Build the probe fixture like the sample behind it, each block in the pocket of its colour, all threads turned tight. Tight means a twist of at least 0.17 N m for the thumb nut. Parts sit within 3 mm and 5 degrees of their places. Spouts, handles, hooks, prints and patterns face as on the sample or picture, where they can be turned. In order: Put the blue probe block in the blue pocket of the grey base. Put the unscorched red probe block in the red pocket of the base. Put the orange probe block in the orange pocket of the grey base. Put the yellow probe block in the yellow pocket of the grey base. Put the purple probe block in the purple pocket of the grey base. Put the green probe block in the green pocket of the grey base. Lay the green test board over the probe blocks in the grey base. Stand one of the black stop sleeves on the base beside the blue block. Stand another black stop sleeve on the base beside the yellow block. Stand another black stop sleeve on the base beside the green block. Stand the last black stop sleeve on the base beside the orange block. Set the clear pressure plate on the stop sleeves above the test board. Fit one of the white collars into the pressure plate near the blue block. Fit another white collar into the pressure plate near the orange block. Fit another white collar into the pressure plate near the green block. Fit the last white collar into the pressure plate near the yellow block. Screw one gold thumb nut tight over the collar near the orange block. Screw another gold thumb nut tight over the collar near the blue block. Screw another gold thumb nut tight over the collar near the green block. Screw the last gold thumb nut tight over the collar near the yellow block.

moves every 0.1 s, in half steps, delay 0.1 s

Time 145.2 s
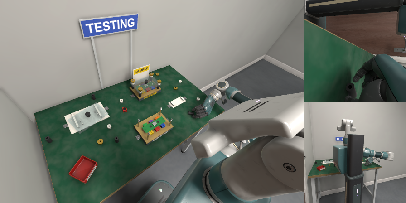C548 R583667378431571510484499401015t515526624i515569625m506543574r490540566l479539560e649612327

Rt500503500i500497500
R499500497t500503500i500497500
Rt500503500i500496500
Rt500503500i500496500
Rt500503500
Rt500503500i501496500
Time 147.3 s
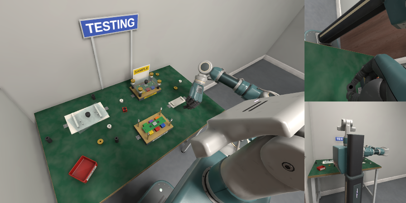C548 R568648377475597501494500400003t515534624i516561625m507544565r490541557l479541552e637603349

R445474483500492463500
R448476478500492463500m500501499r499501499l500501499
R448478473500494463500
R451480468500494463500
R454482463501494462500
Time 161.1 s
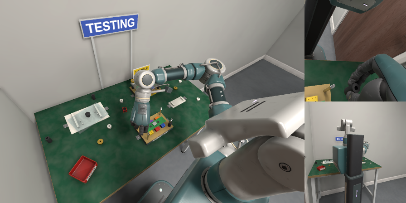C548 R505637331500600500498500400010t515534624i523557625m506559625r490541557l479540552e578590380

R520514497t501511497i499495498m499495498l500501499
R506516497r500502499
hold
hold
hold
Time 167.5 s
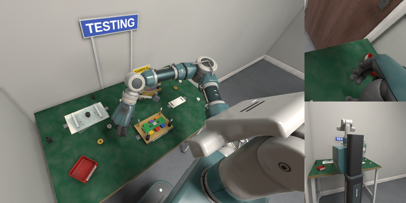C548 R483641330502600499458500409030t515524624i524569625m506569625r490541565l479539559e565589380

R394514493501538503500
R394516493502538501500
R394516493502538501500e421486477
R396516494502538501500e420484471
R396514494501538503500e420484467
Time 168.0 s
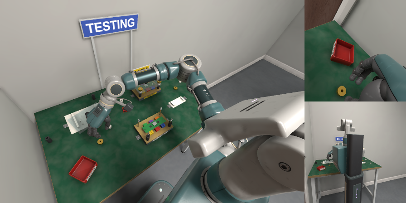C548 R456645329502600499431501428030t515524624i524569625m506569625r490540566l478539560e545586376

R396514494501538503500
R394514493503538502500
R394516493503540502500
R394516493502540501500e418492442
R396518494502538501500e417498435
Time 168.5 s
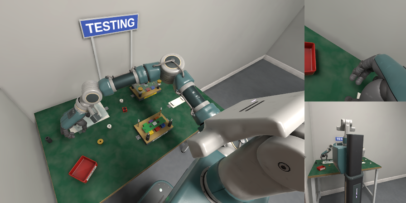C548 R429649328501600499411501455030t515524624i524569625m506569625r490540566l478539560e525582366

R396520494502538501500e417504428
R398526493502538501500e419518424
R403532494501538503500e425546430
R412538494503536502500e434568433
R439544498503530502500e454568451
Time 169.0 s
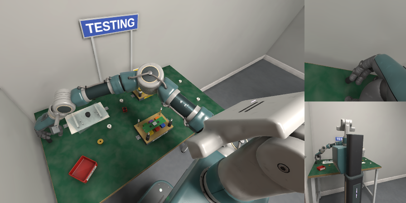C548 R403654327501600499401501486030t515524624i524569625m506569625r490540566l478539560e505585349

R469544499502522501500e471556470
R490530501502512501500e491534488
hold
hold
hold
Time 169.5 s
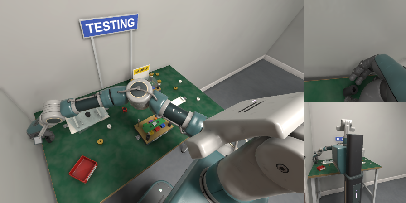C548 R394662326501600500400501502030t515524624i524569625m506569625r490540566l478539560e498596342

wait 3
R504500500
hold
R502498501
R501498498
hold
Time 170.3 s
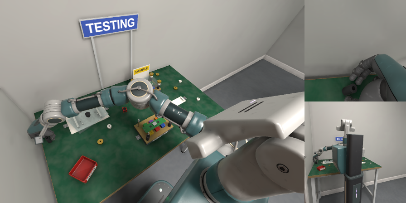C548 R395662327501600501400501502030t515524624i524569625m506569625r490540566l478539560e498596342

hold
R503506499t500505500i500496500m500495500
R504512497
Rt500505500i500496500m500495500e503522504
R501504498t500504500i500496500m500495500
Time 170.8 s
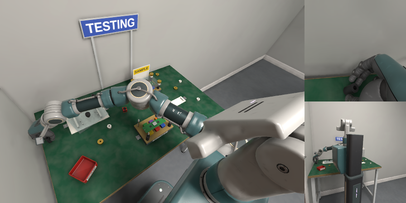C548 R395664327501600501400501502022t515528624i524565625m506564625r490540566l478539560e498596342

Rt500504500i500496500m500495500
Rt500504500i500495500m500495500
Rt500504500i500495500m500495500
Rt500499500i500495500m501500500
Ri500495500
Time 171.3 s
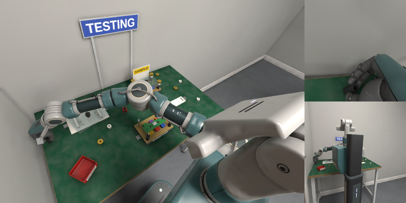C548 R395664327501600501400501502013t515532625i524560625m506559626r490540566l478539560e498599342

Rt500506498i500499499m500496498
Rt501514496i499498498m499493497r500501498l501501498
R504496497m499494498r500500497
R510480499t501513497i499496499m500494498r500500497l501500497e509502512
R520462502500498500500i499494498m500493497r500500497l501500497e518502526
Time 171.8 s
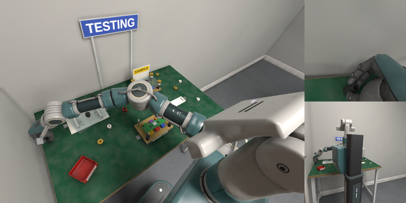C548 R395664327501600501400501502010t515534624i524559625m506559626r490540564l479540558e498598343

R545450509500496500500t501512497i499493498m500492497r500500497e541498553
R573446518500494500500t501512496r500500497l500500498
R596448522t501514496r500500497l500500498
R607454521500496500500t502516495i498493498m499491496l500500498
R612466521498494499500t502517494i498492497r500501497l500501498
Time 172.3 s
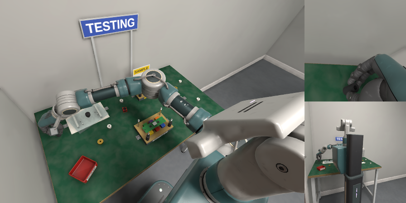C548 R410652330500600501400500499010t515534624i524558625m507558626r490540559l479539554e510594356

R614472522m499490495l500501498e596476565
R616476522499494497500e598478558
R616478522r499501499l500501499e602480551
R616480522499494497500e608484545
R616480522
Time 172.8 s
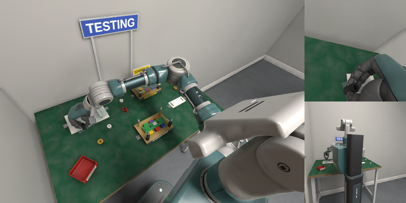C548 R439645336500600500400500495009t515534624i524558625m506558625r490541557l478541552e535588373

R616478522499494497500m500491496r500502499l500501499
R616478522
R616480522501494498500
R615480521e626500509
R615480521498494499500
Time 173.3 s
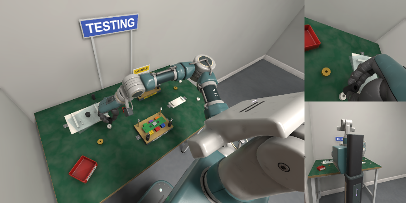C548 R468639342500600500400500490009t515534624i524558625m506558625r490543556l478542551e564587380

R615484521498494499500
R612490521499494497500
R601496520499496497500
R573508513499496497500
R544520507
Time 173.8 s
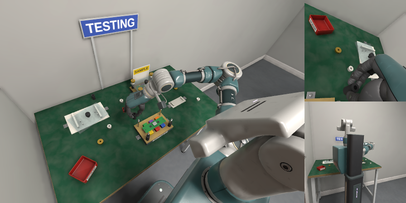C548 R493636347500600500401500487009t515534624i524558625m506558625r490543556l478542551e595591377

R518518501
R505508498
hold
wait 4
Rt501516494
hold
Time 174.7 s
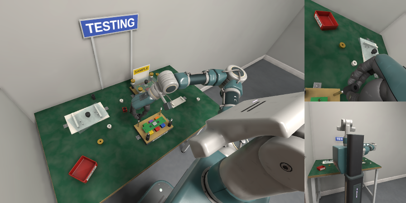C548 R499639348501600499401501486009t515534624i524558625m506558625r490543556l478542551e601593375

hold
R497500496501500503500
R498500495503500506500
R500504496503500506500
R500506496
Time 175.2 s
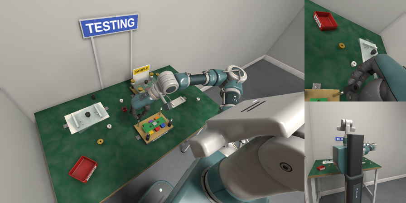C548 R498639348499600500401499486009t515534624i524558625m506558625r490543556l478542551e601594375

R499508497
R499508497
R501508498
R501506498
R499506497
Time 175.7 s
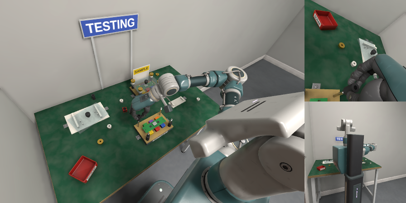C548 R498641348497600501401498486009t515534624i524558625m506558625r490543556l478542551e602594375

R499508497
R499510497
R499510497
R499510497
R500508496
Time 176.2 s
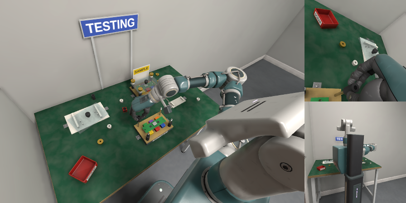C548 R498643348497600501401498486009t515534624i524558625m506558625r490543556l478542551e602595375

R500508496
R499508497
R501508498
hold
hold
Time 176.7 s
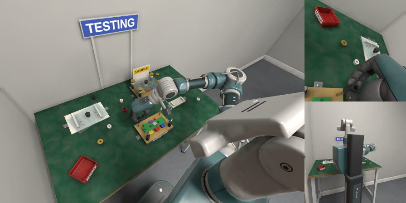C548 R498646348497600501401498486009t515534624i524558625m506558625r490543556l478542551e602596375

hold
R499510497
R499522497e503498499
R499532497e500506500
R499536497e500506500
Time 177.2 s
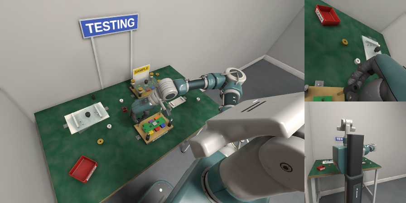C548 R499648348498600501401498486009t515534624i524558625m506558625r490543556l478542551e602596375

R499536497e502512501
R499532497e502510501
R499524497
R499518497
hold
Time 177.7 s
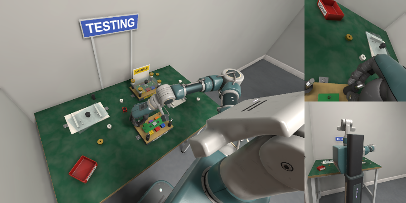C548 R498656348497600501401498486009t515534624i524558625m506558625r490543556l478542551e601598375

hold
hold
R499498497500498500500t501512497i499494498m500493497
Rt500504499i500498499m500497499
Rt500499500i500501500m500501500
Ri500502500
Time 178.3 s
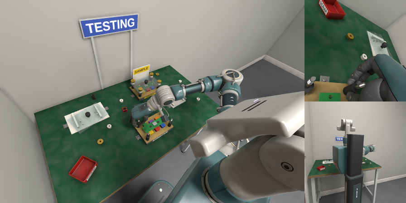C548 R498657348498600501401498485010t515533624i524557625m506558625r490543556l478542551e601598375

Rt500499500i500502500m500502500
Rt500498500i500503500m500502500
Rt500495499i500506500m500507499r500499501l500499501
R502494497t500493500i500508501m500509500r500499502l501497503
R502472497i500507500m500507500r500498506l500499504
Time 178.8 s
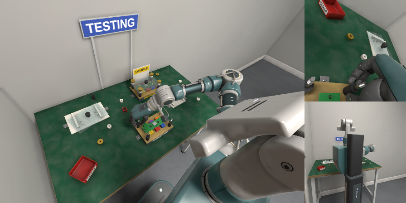C548 R498657348498600501401498485016t514530624i524561625m506561626r490543556l478542551e601598375

R499448497t501497500r500499504l501498504
R498432499r500497504l501499505
R492430502500504500500r500498504
R472446517500510500500
R448470531500514500500l500500502e455480514
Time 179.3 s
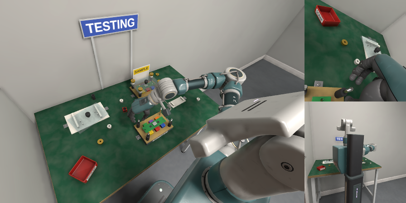C548 R498645349497600501401497486030t515524624i524569625m506569625r490539563l479539558e602595375

R425490547499516497500r500501501e434482520
R413500557499518497500r500501501e420484520
R407508563500518500500r500501501e420490517
R407514563502518501500
R407518563502518501500
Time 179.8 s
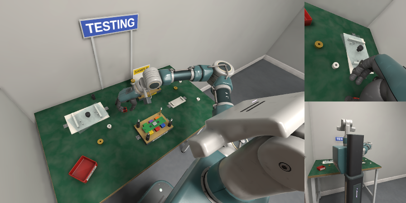C548 R480642361499600500400499500030t515524624i524569625m506569625r490540565l479539559e585591379

R407520560500518500500
R407520563500516500500
R407520563500516500500e412504497
R407520563502518501500
R408522561502518501500
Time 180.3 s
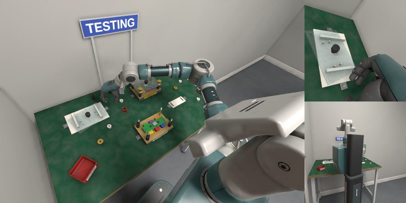C548 R457647378500600500401500514030t515524624i524569625m506569625r490540566l479539560e563592380

R408528561500518500500
R411532560500518500500
R419538555503518499500e403526469
R430542548503516499500
R453544531502514501500
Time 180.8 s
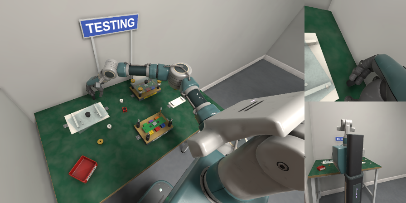C548 R436653392501600499404501528030t515524624i524569625m506569625r490540566l479539560e539597375

R476542514502510501500
R494528506502506501500
hold
hold
hold
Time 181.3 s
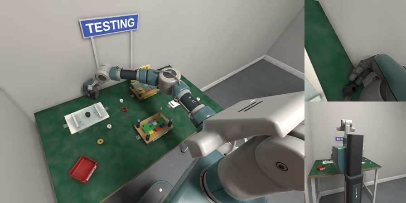C548 R427662398501600500407501536030t515524624i524569625m506569625r490540566l479539560e530602371

R502506497t500504501i500496501m500495500
R501510498
R501510498t500504500i500495500m500495500
Rt500506500i500493500m500495500
Ri500493500m500495500
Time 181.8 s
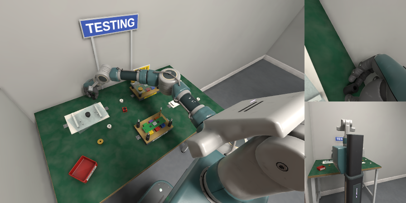C548 R427664398501600500407501536022t515528625i524565626m506564625r490540566l479539560e530603371

Rt500504500i500494500m500495500
Rt500505500i500493500m500494500
Rt500502499i499498499m500499499
Rt500509497i499496498m500497498r500500499l500500499
R502500497t501516494i498494497m500495496r500500497l501500497
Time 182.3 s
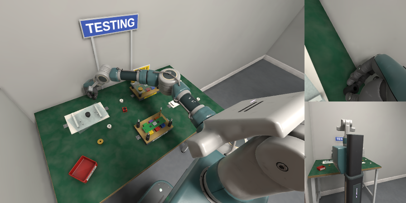C548 R427664398501600500407501536012t515531625i525557626m506559626r490540566l479539560e530603371

Rt502519494i498492497m500492496
R502496497500498500500t502514496i498493498m499493497r500500497l501501497
R507480495500488500500t501511497i499494498r500500497l501500497
R517462494500476500500l500500498
R544448488500468500500m500494498r500500497l500500498
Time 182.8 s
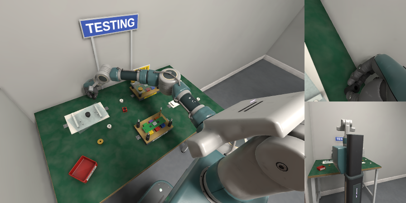C548 R428663398501600500406501534010t515534624i524557626m506559625r490540562l479539555e531603372

R569446479500466500500l500500498
R592450471500466500500t501512496r500501497l500501498
R603456468500466500500t501514496i498493498m500492497l500501498e602482530
R610464468500466500500t501515495i498493497m500492496e608486524
R611470466498466499500t501516495i498492497m500491496r499501499l500501499e606490516
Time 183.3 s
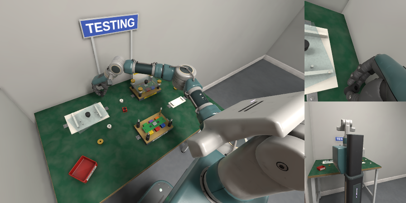C548 R445651393500600500400500506010t515534624i524557626m506559625r491541558l479540552e550599379

R614476465498466499500
R613476467498468499500r499501499l500501499
R613478467499468497500
R614478465499466497500
R612478464499466497500r500502499
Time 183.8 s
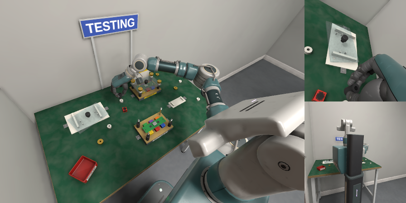C548 R473644385500600500403500477009t515534624i524557625m506559625r490542556l478541551e577598381

R614478465498466499500e589498481
R613478467498466499500
R613478467498466499500
R613480467499466497500
R613484467499466497500
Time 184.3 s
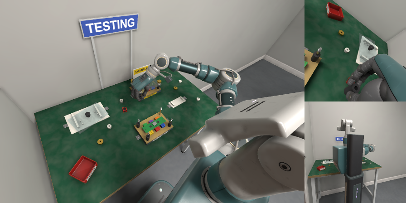C548 R501639377500600500413500450009t515534624i524557625m506559625r490543555l478542551e600599376

R608488467499466497500
R600496469498468499500
R573508477498474499500
R546520484499480497500
R518518492499488497500
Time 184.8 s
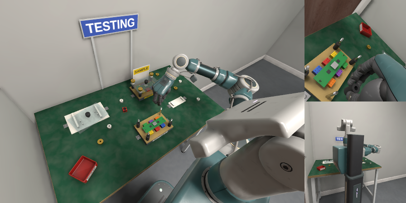C548 R526637370499600500430499428009t515534624i524557625m506559625r490543555l478542551e617600367

R506508497t501511496i499496498m500494497
hold
hold
Ri499495499
R500500496
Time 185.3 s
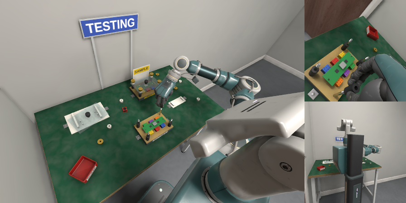C548 R529639370500600499434500425010t515533624i524557625m507559625r490543555l478542551e618601366

R501502494501500503500
R501504494
R500506496
R499506497
R499508497
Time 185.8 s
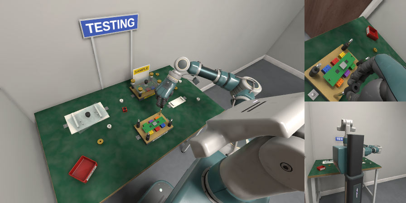C548 R529640369499600499434499425010t515533624i524557626m507559625r490543555l478542551e619601366

R499506497
R499508497
R499508497
R500508496
R500508496
